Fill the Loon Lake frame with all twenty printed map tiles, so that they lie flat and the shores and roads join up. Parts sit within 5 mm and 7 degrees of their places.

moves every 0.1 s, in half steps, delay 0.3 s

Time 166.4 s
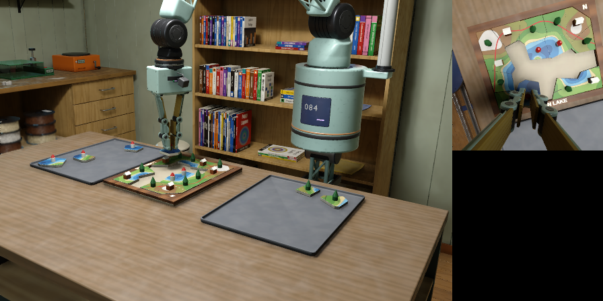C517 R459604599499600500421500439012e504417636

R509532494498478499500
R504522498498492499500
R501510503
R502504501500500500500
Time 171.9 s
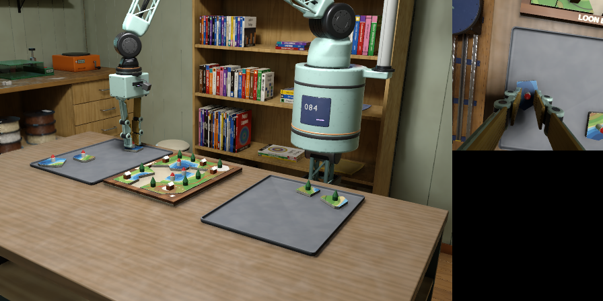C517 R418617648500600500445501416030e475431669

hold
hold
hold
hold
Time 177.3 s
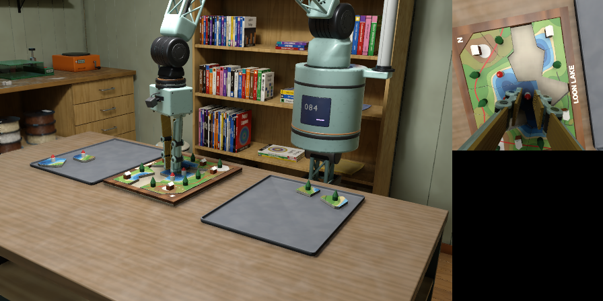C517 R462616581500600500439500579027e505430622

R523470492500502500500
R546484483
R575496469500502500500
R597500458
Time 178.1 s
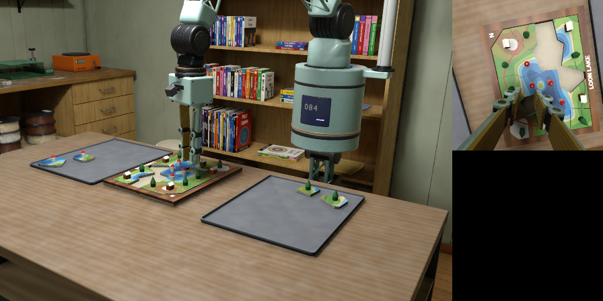C517 R479607574499600500440500580032e516420619

R619500451499502497500
R616502452499502497500
R617500450499504497500
R619500451
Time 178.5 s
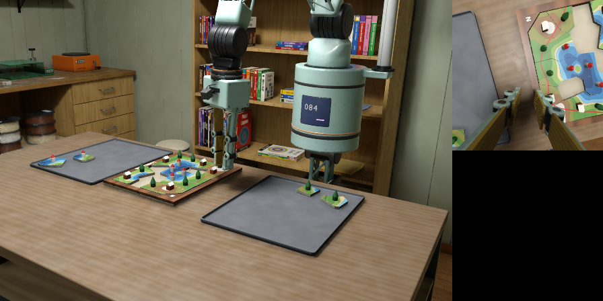C517 R504607564498600500442499582032e533417609

R616500452498504496500
R617500450
R617498450501504496500
R617500450
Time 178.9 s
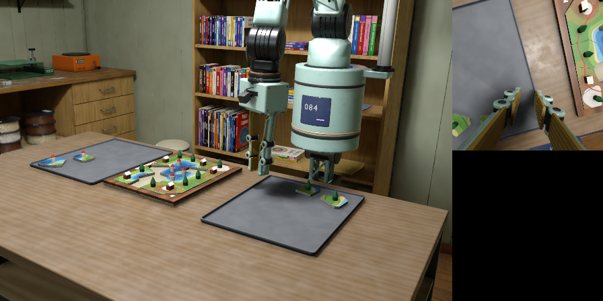C517 R529607553498600500444499583032e550416600

R617502450498502496500
R616504452498504496500
R606506456
R588508461499502497500
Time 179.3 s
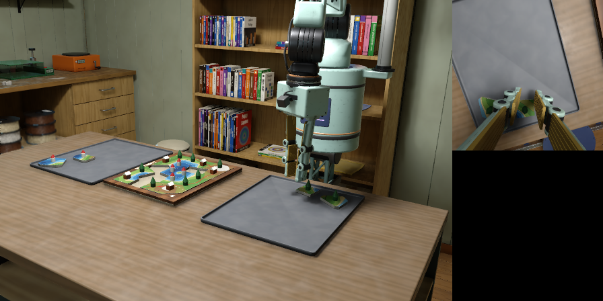C517 R554607543498600501446498584032e568417593

R556506476
R529504486
R508504496
R501502498
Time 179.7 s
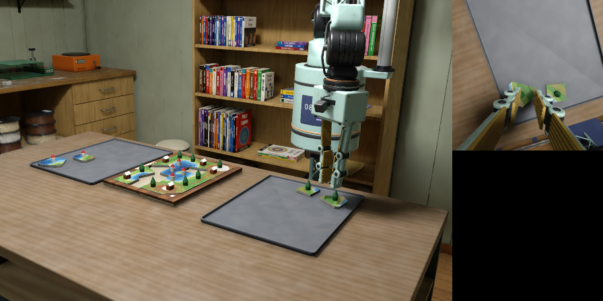C517 R575608534498600501448498586032e584419587

hold
hold
R500506500
R500514500
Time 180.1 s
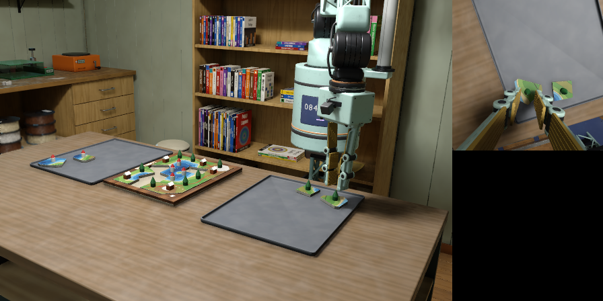C517 R577609533499600500448499586032e586420586

R500530500
R500540500
R500536500
R498522499
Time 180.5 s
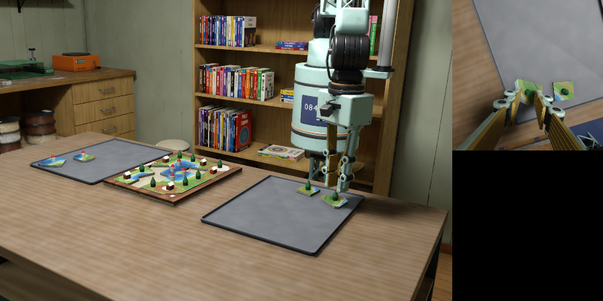C517 R577611533500600500448500585032e586421586

R500506500497502501500
R500502500
R500500500500500500500
R500500500500500500468
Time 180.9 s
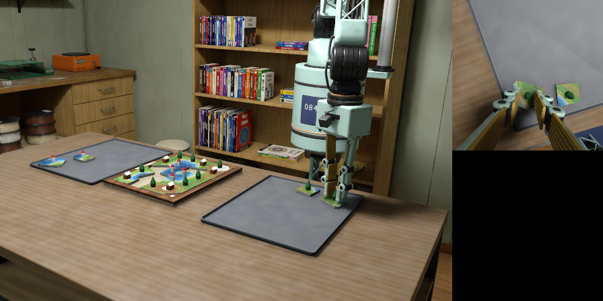C517 R577617533500600500448500586032e585426583

hold
hold
hold
hold
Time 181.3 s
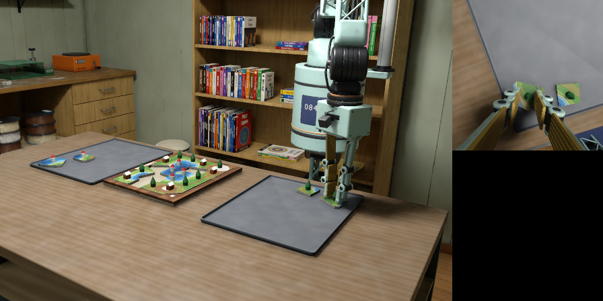C517 R577617533500600500449500586031e585426583

hold
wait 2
R493486503
R483472507
R456454521500498500500
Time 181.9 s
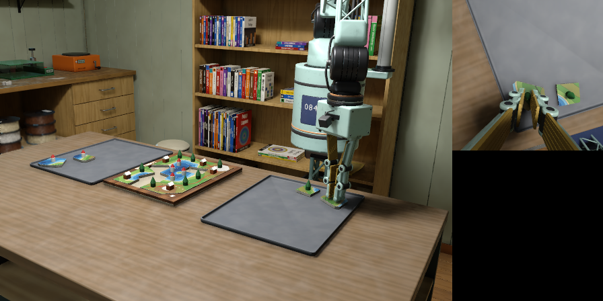C517 R577617533500600500449500586014e585426583

R430446531
R405452542501498498500
R395464546503496499500
R388482549
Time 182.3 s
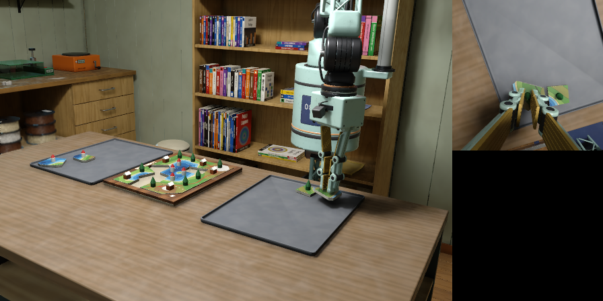C517 R571611536499600499448501585014e583421586

R388492549503498502500
R388502549502498501500
R388504549
R387500551502496504500
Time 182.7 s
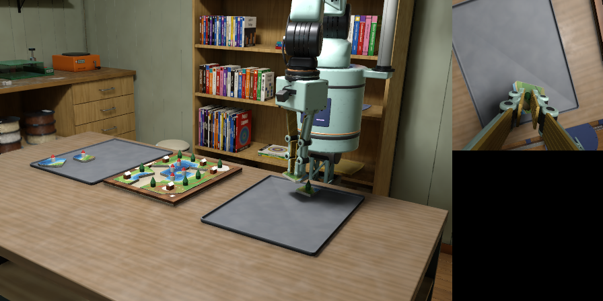C517 R549604546501600499446501584014e567414595

R387500551502496504500
R388502549
R388502549501498503500
R388500549501496503500
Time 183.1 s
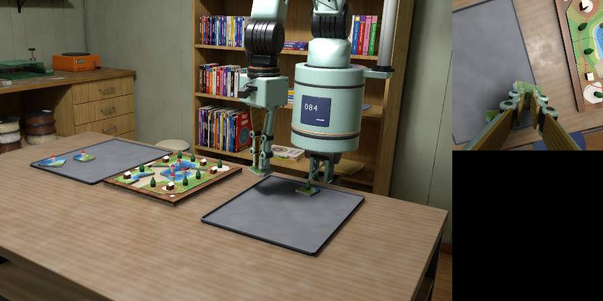C517 R525604556501600499444501583014e550413603

R388500549
R388500549502498504500
R388500549502496504500
R388500549
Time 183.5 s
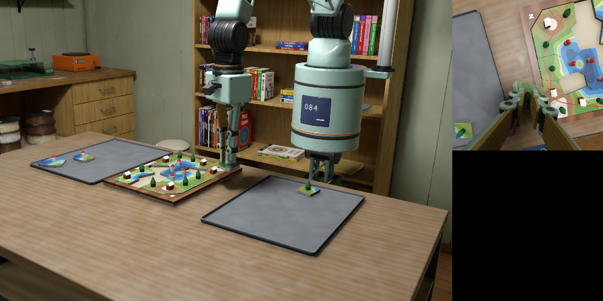C517 R501604567502600499443502582014e534415611

R386500548501498503500
R387502551501498503500
R391502548
R400500543501498506500
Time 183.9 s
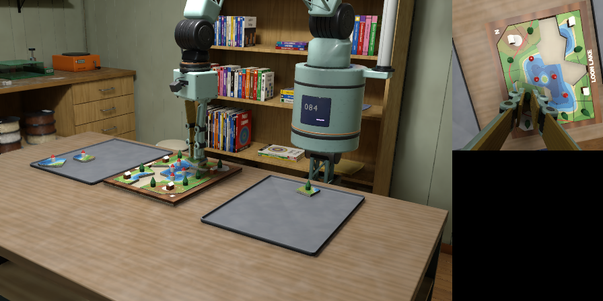C517 R478604577502600500441501581014e519417620

R416500537
R446508526502498504500
R470520511
R491530503
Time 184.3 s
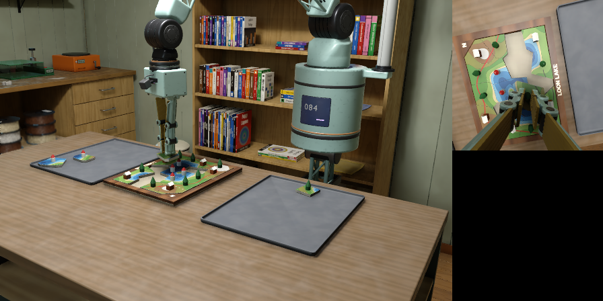C517 R456604587502600500440501580014e506421630

R498534499
R501530498
R501524498
R500512500
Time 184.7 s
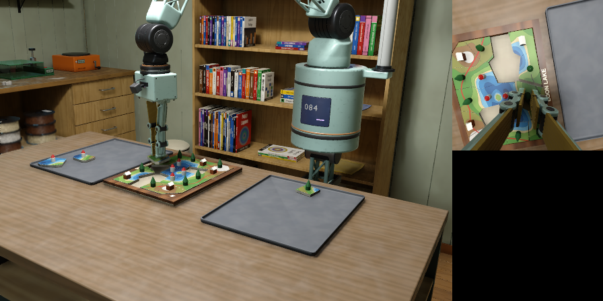C517 R450608590501600500439500579014e500425632

hold
hold
R501502498
R501506498
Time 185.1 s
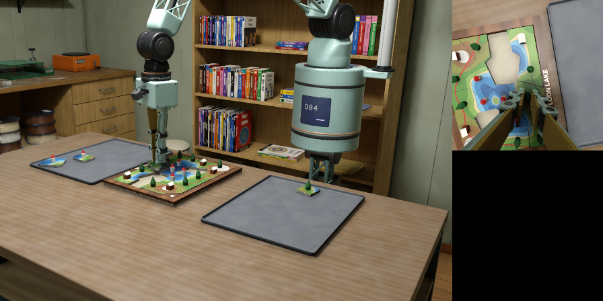C517 R450613589500600500439500579014e499429630

R500510500
R500512500
R500514500
R500512500
hold
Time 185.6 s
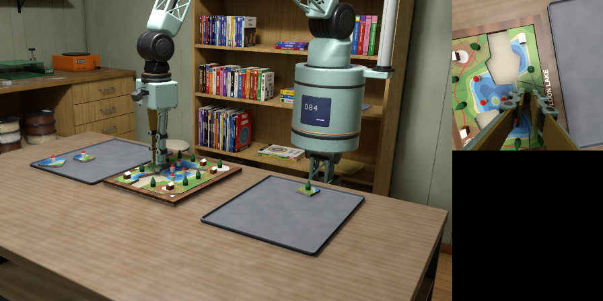C517 R450614589500600500439500579014e499430629

R502502501
hold
hold
R500500500500500500515
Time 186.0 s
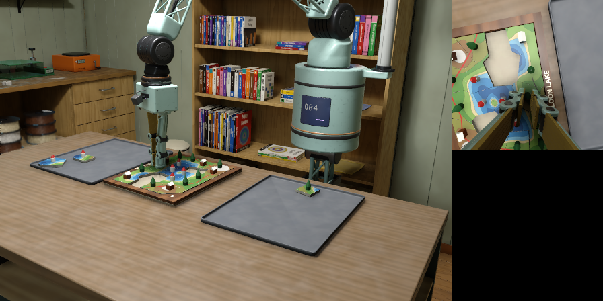C517 R450616589500600500439500579014e498431629

hold
hold
hold
hold
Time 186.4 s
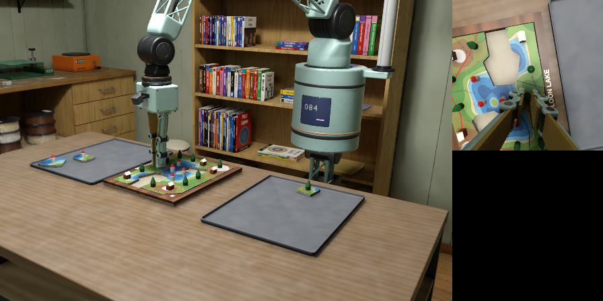C517 R450616589500600500439500579015e498431629

hold
R500488500
R500476500
R499462502
R493460503
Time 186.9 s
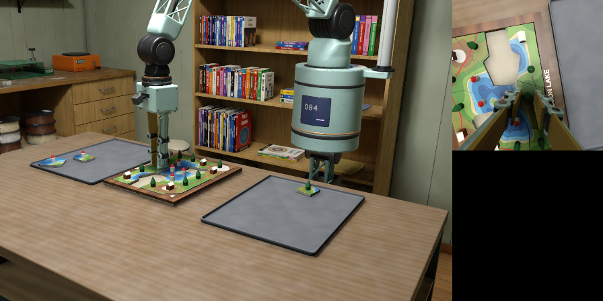C517 R450616589500600500439500579029e498431629

R477468508
R456484518500498500500
R422498531
R395500542500496500500
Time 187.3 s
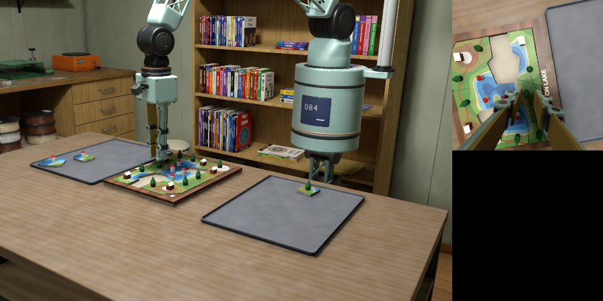C517 R449608590499600500439500579029e500426631

R381502549500496500500
R378500549500496500500
R378500549499496502500
R375502550
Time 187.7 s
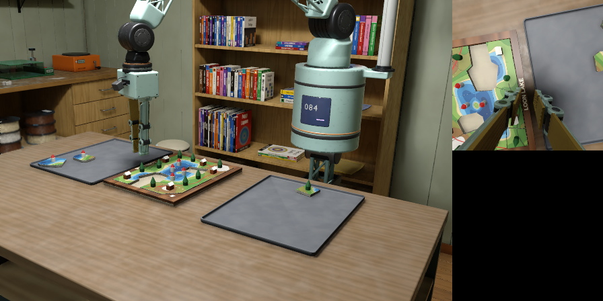C517 R431607597500600500437500578029e493429637

R377504551499496504500
R378504549499496504500
R389508545499496504500
R406510537
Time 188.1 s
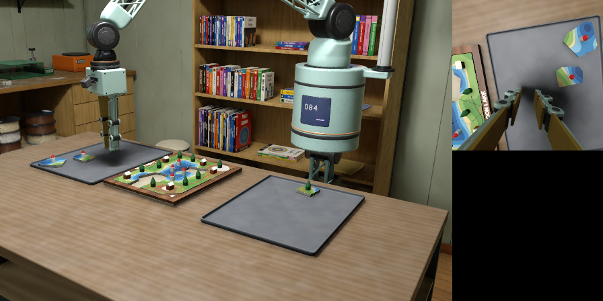C517 R406607608502600500435501576029e480439647

R438508523501498506500
R468506512
R489502502
hold
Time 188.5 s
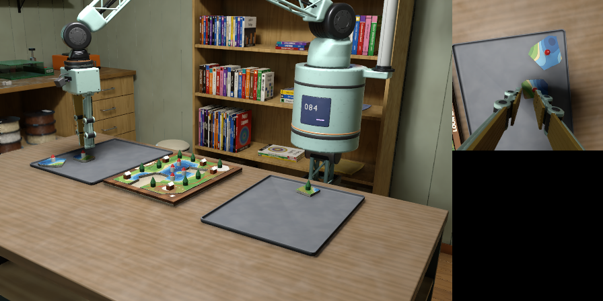C517 R384608616502600499433502575029e469452656

R501500498
hold
hold
hold
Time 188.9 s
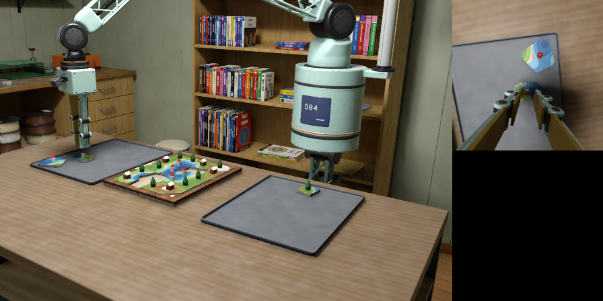C517 R382609617500600500433500574029e468455657

R500506500
R500516500
R500530500
R500538500
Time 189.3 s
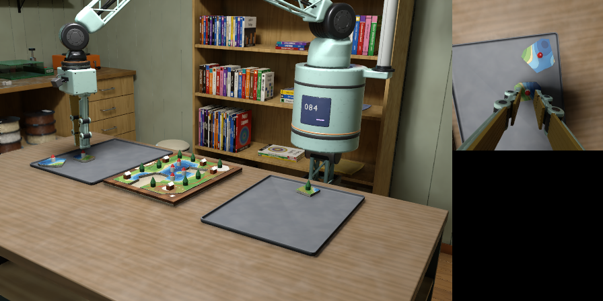C517 R382609617500600500433500574029e468454657

R500534500
R500522500
R500510500
hold
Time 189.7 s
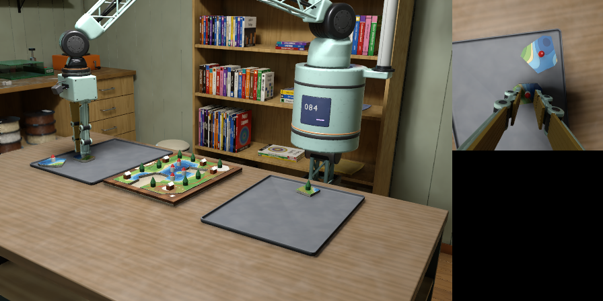C517 R382615617500600500433500574029e467458656

hold
R500498500500500500471
hold
R500500500
hold
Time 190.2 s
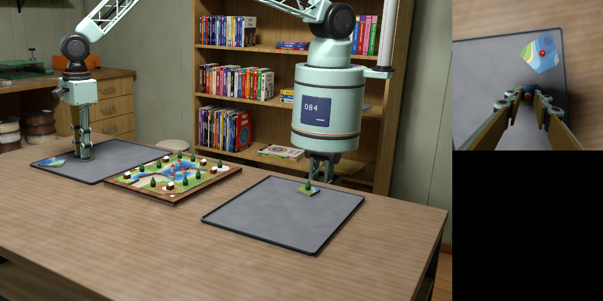C517 R382617617500600500433500574029e466460656

hold
hold
hold
hold
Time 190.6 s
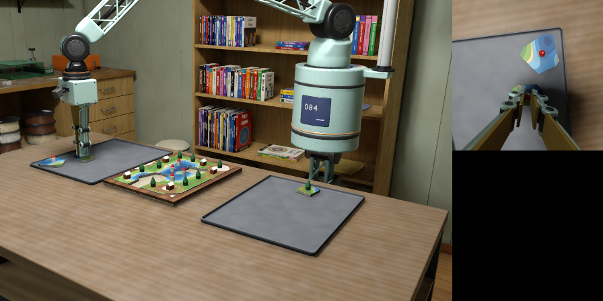C517 R382617617500600500433500574013e466460656

R508488498
R519472494
R547452484500498500500
R574446474500496500500
R600448467501496498500
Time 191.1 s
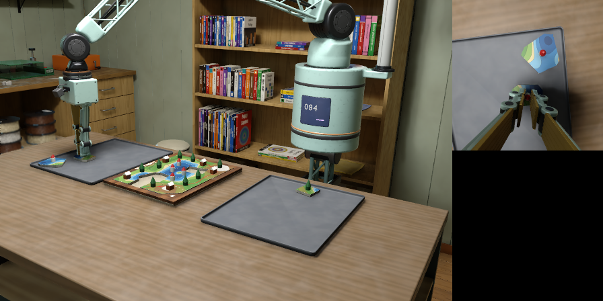C517 R383616617500600500433500574012e467459656

R613462464502496497500
R619482461503496495500
R621494460502494494500
R619500461502494494500
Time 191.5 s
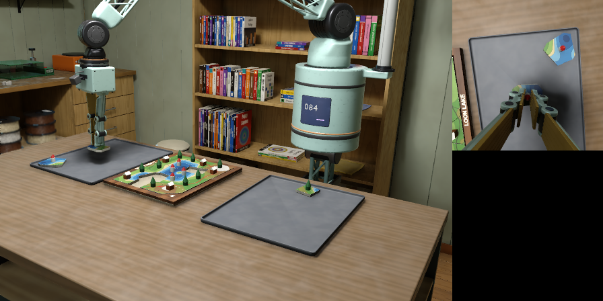C517 R399605611498600499431499573012e476442653

R619500461501496496500
R619500461501496496500
R619500461501494496500
R619502461
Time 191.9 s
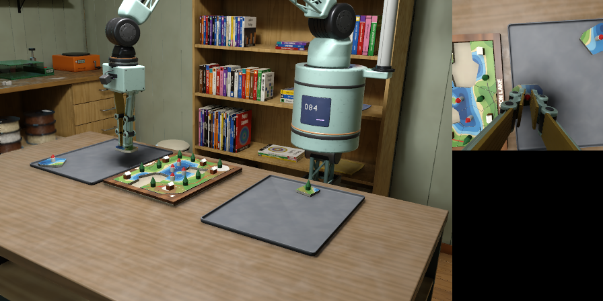C517 R425604603498600500429499570012e488429645

R619500461501496496500
R618500460501494496500
R615502461501494496500
R607510465501496496500
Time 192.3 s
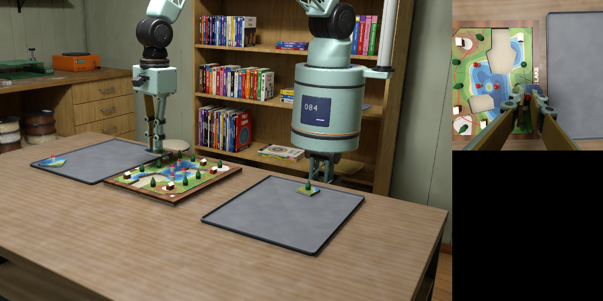C517 R450604595498600500427499568012e500421636

R591520471
R560528481499498494500
R530536489
R509534497
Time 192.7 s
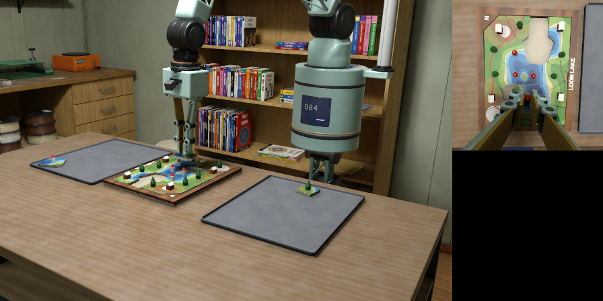C517 R473605587498600500424498565012e513416627

R501526498
R498512499
hold
hold
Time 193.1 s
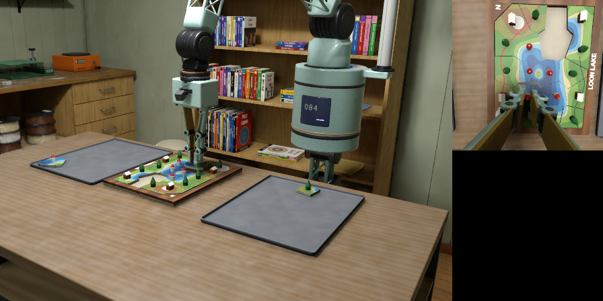C517 R479612585501600500424500565012e514420622

hold
R500502500
R500504500
R500510500
R500514500
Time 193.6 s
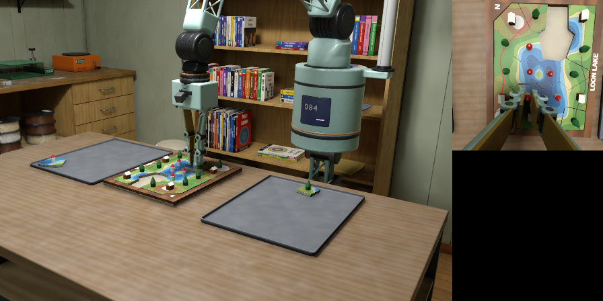C517 R479613585500600500424500565012e513421621

R498514499
R498512499499498502500
R500506500
hold
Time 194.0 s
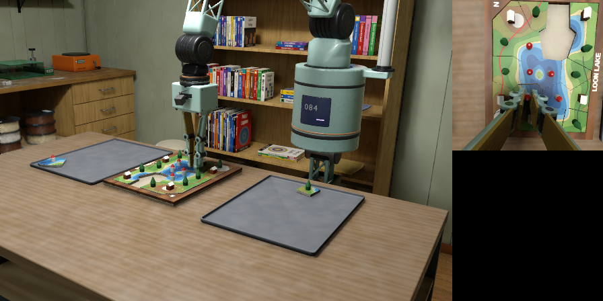C517 R479615585501600500424500565012e513423621

hold
hold
R500500500500500500514
hold
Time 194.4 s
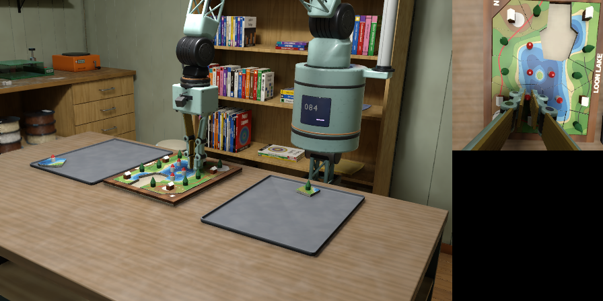C517 R479616585500600499423500564012e512424620

hold
hold
hold
hold
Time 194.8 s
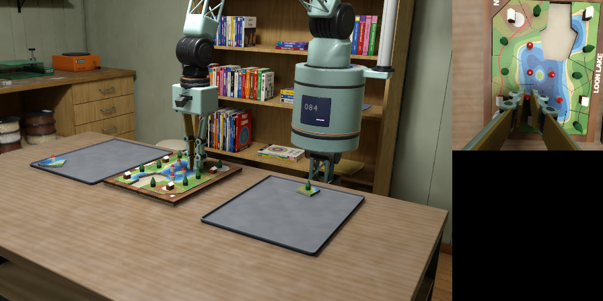C517 R479616585500600500423500564020e512424620

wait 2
R500488500
R500476500500500500505
R500462500
R504462498
R520470492501502498500
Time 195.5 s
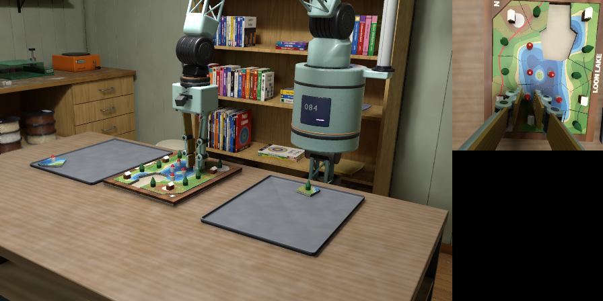C517 R479614585500600499423500564027e513423620

R540484484
R568496472
R589498462502502501500
R603498457
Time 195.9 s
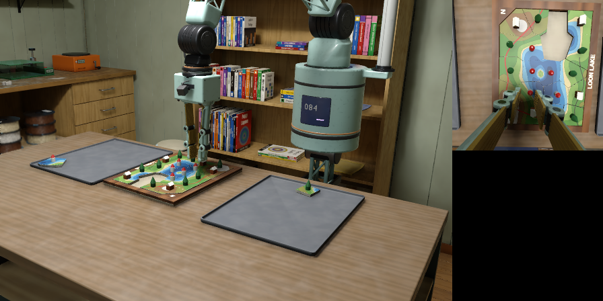C517 R482607584500600499424500565032e516417623

R608500456501502498500
R607500458499502497500
R607502458499502497500
R608502456499504497500
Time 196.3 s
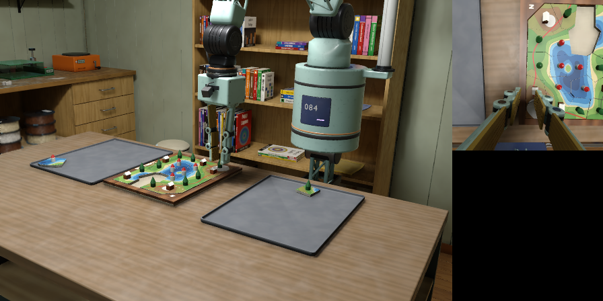C517 R501607576499600500424499566032e528415615

R608500456
R608500456499502497500
R607500455499502497500
R607502455
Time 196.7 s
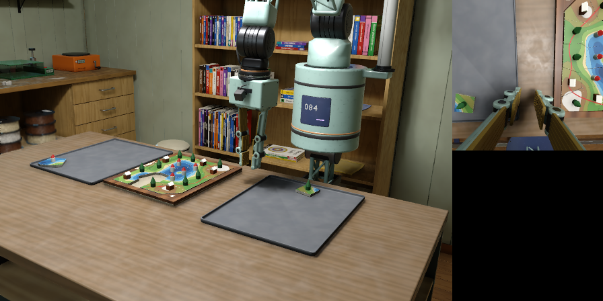C517 R524607567499600501426499567032e544413606

R606504456498502496500
R595506461498502496500
R582508467499502497500
R555506477499502497500
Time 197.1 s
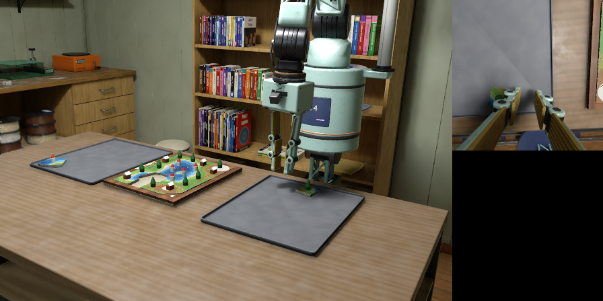C517 R546607557498600501427498568032e561413598

R528506488
R508502496
hold
hold
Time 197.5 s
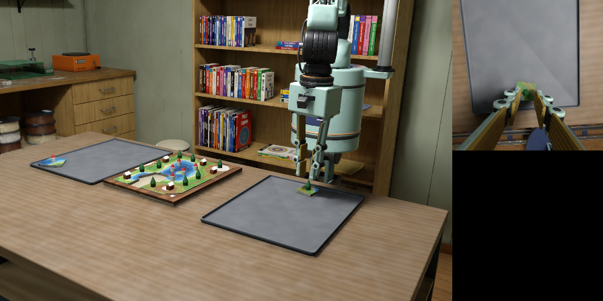C517 R561609551498600501428498569032e573414593

hold
R500508500
R499516502
R499530502
